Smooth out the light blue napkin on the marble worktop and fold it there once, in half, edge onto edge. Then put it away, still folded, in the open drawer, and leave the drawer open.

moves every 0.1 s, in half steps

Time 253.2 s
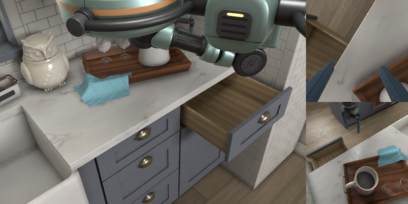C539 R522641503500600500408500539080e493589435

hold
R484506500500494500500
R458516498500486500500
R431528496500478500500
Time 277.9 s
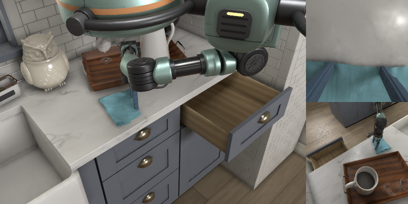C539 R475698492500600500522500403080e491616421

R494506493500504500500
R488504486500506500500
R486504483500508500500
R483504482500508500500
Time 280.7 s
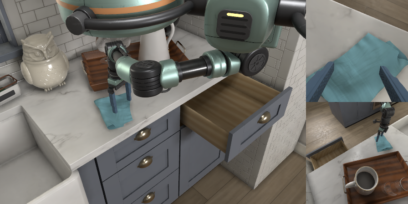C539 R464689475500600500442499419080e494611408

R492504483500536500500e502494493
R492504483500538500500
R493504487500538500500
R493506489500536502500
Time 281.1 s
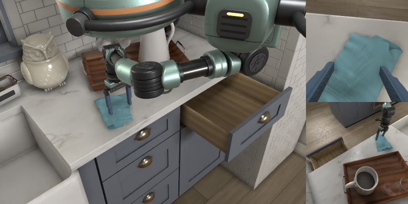C539 R462690472500600500421499439080e495611406

R493510487500530502500
R495516487500524500500
R496526491
R499536496498504500500
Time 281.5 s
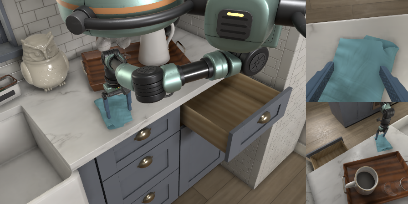C539 R461695470499600500413499451080e495613405

R500532498
R498520500500500500491
R496508499
R493504496500500500490
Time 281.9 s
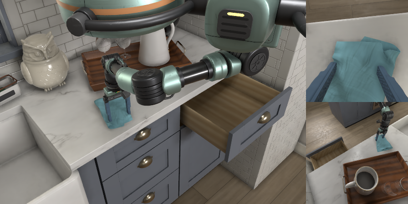C539 R460698470499600500413499451064e495616405

R490504494500500500490
R490504492500500500490
R490504492
R492504494499498502497
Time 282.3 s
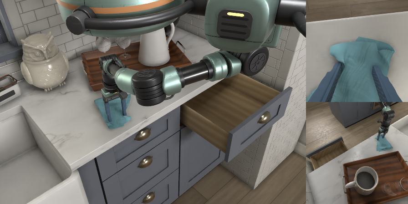C539 R458698468499600500413499451050e495616405

R495502497494498510500e497484505
R498498499491500515500
R495500497493500512500
R493502496497500505511
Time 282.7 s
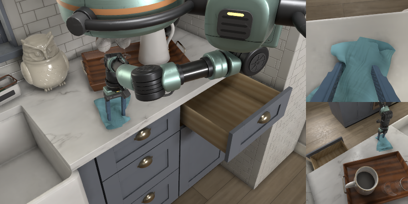C539 R458698468491600496413490451050e495613406

R490502492
R490502492500500498518
R490504494
R493504496500498498509
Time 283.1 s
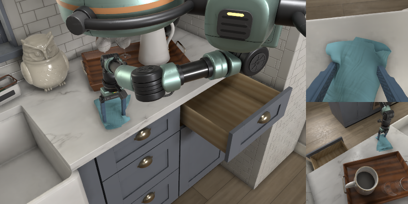C539 R456698467493600496413492452070e495613406

R495502495499498502500
R498500499494500510500
R500494500488500519500
R500488500485500524500
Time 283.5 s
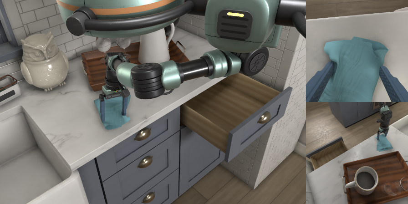C539 R455696467484598491414482452079e494612406

R498476500490500517500
R495462503497500505470
R487460515502504493500
R476466527507508486500
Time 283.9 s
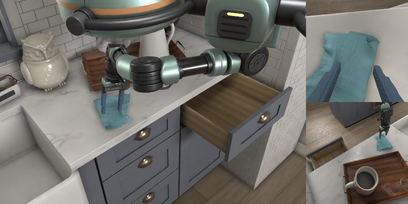C539 R454690468481598490414479453057e494607408

R468470539511510479500
R465472542513510476500
R469476534510508481500
R480484526507506486500
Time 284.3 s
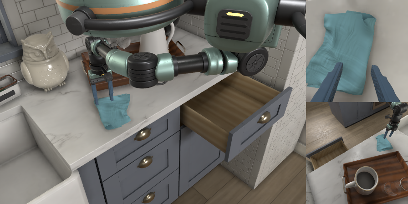C539 R446683477498600499409498459049e491609416

R489492513504504493500e497496519
Re499496504
hold
hold
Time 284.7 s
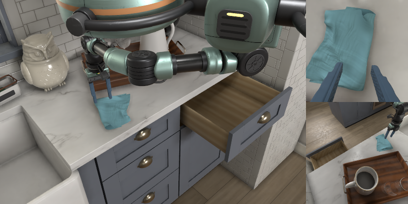C539 R445682478500600500408500460049e491609418

R500502500
hold
R503506489500500500462
R513516470
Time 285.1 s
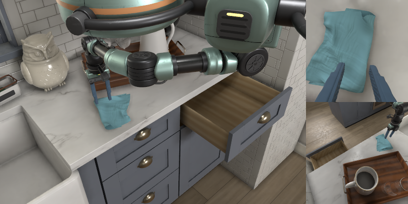C539 R446684476500600500408500460035e491610417

R522526449500498500500
R529534435
R528534439500498500500e521508441
R521530458e514504464
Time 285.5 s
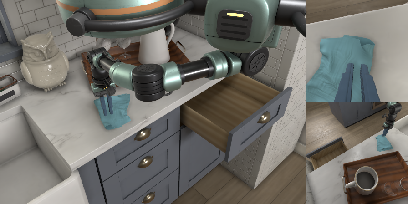C539 R452690463500600500409500459011e495612405

R511526477
R503524489
R501522496
R501524498
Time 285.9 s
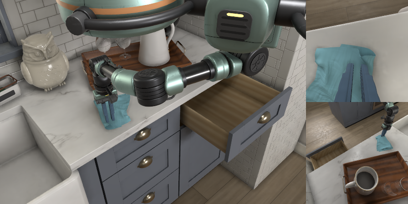C539 R453696461500600500409500459011e496614402

R495518497
R486508495
R480502493
R479500491
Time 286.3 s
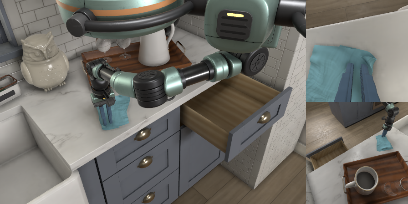C539 R450698460500600500409500459011e496616403

R479498491
R479500491
R479500491
R479500491
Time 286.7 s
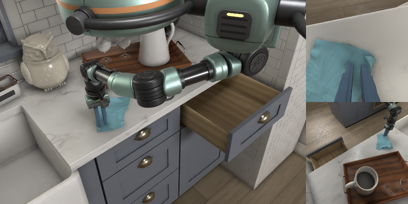C539 R445697458500600500409500459011e496616404

R481494490
R484486494
R489474497
R496462499e498474500
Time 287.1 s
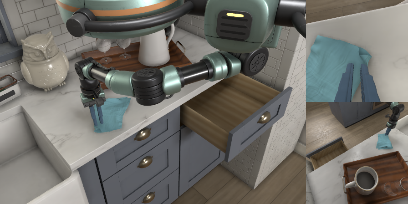C539 R442693456500600500409500459011e495615405

R500466498
hold
R500498500
hold
hold
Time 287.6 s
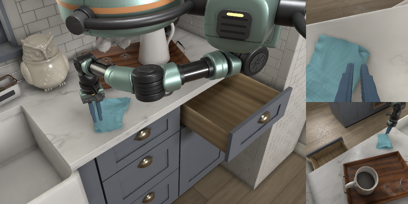C539 R442690456500600500409500459011e495612405

R508500525500508500540
R517502553500518500540
R525504576500526500538
R529506585500528500500e483498549
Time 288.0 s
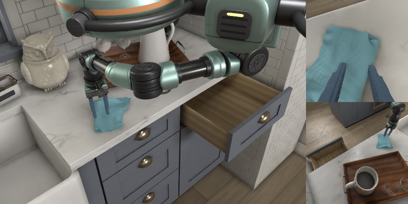C539 R445690466500600500405500470045e493613410

R525510578500526500500e485500549
R519516561500522500500
R511526534500512500500
R505534513
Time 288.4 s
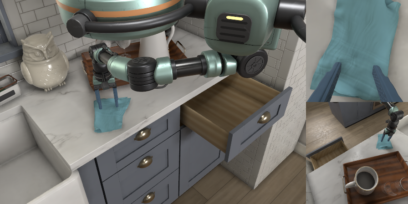C539 R450694480500600500401500485055e491615419

R502530501
R500518502500498500500
R507508511500490500500
R515504521500482500500
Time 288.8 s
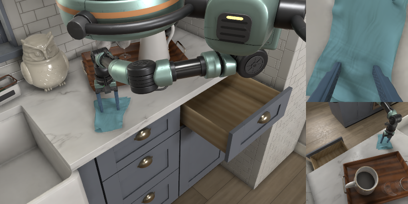C539 R450698481500600500402500482055e491617420

R523504527500476500500
R527504533500474500500
R527504535500474500500
R525504533500472500500
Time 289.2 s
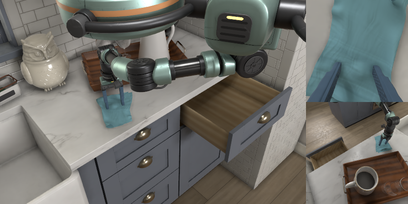C539 R455698488500600500407500464055e490618423

R524504529500474500500e498496517
R520500524500480500500
R514482513
R510462506500498500490
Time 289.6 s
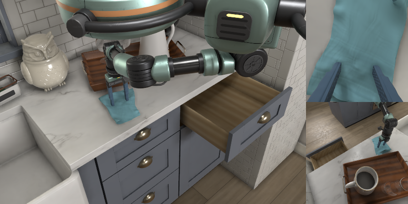C539 R459697493500600500413499451055e490616426

R515460501500508500466
R525470500502520500500
R537482501500528498500
R544488504500532498500
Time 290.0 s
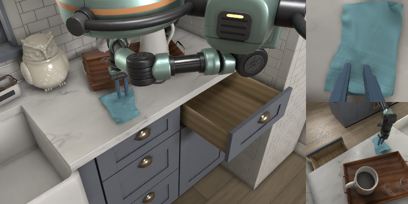C539 R465690493500600500407500463021e490613423

R538492505500528500500e500488492
R527494502500520500500e501490494
R515498501500510500500e501496496
Re500500500
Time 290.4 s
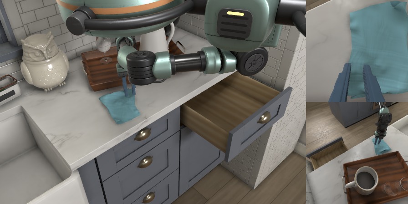C539 R471689493500600500402500478021e490611422

hold
hold
R500518500500506500500
R501538498500512502500
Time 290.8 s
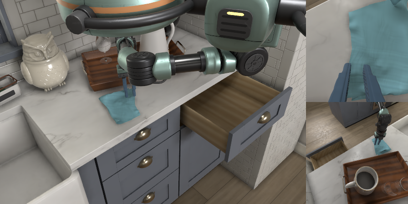C539 R471692493499600500402499481021e490612422

R501542498500512502500
R500534498500510502500
R500524498
R500518500
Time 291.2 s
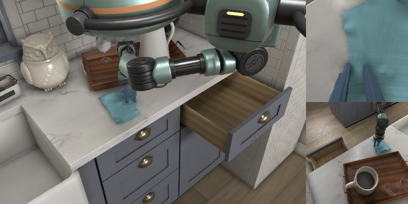C539 R471698493498600500401498487021e490616422

R496508501
R494506499500500500490
R492506500500500500490
R491506498500500500490
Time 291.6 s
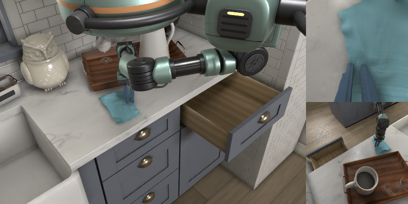C539 R470698493498600500401498487010e490617422

R491506498500500498494
R491506498498500499495
R496506499
R494504499500498500500
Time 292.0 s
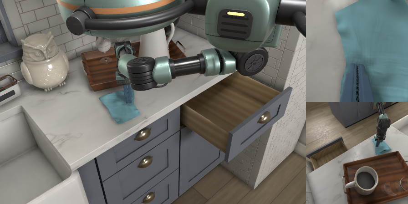C539 R469698493499600500401499487001e490617423

R487490499501496496500
R483474496502496491500e499488502
R483466496501496489495e499484502
R485466498501496489500e499490504
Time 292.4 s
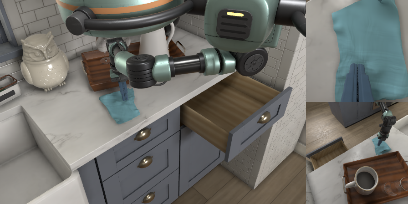C539 R465693492505600501401505484000e490615423

R492478500e499494504
hold
hold
hold
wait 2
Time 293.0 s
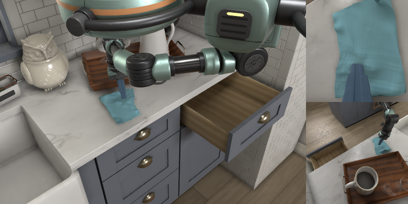C539 R464691492507600501402507484000e490614424

R521504503499496504540
R547508507499494506540
R560512508498494509540
R559516506498494509527
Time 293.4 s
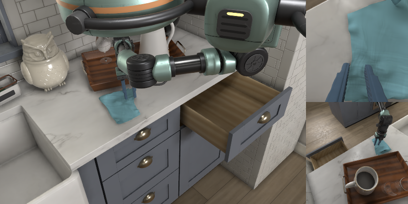C539 R473693493502600500402502480033e490614422

R540522505499496504500e500500500
R517528502
R504524501500500500500
R502516501
